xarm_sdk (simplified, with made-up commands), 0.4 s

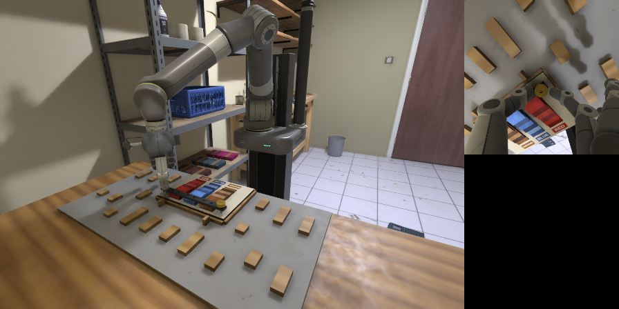R 584 -92 76, 0 0 -100, -65 -76 0, 31, tips 0 -28 176, 30 118 162, 0 26 178, -30 120 161. Base. Camera 1014 457 408, -79 -51 -35, -53 85 -3
arm.set_servo_cartesian([584.2, -92.4, 76.3, 179.9, -0.1, -40.5])
arm.set_gripper_position(172)
arm.move_thumb(0.0, -28.2, 176.0)
arm.move_index(30.3, 118.2, 162.3)
arm.move_middle(0.0, 25.9, 178.4)
arm.move_ring(-30.3, 120.0, 160.8)
base.move(0.0, 0.0, 0.0)

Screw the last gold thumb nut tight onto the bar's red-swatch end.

arm.set_servo_cartesian([585.6, -92.6, 77.0, 179.8, -0.1, 10.4])
arm.set_gripper_position(173)
arm.move_thumb(0.0, -28.3, 176.0)
arm.move_index(30.3, 124.9, 156.8)
arm.move_middle(0.0, 26.0, 178.3)
arm.move_ring(-30.3, 124.3, 157.2)
base.move(0.2, 0.0, 0.0)
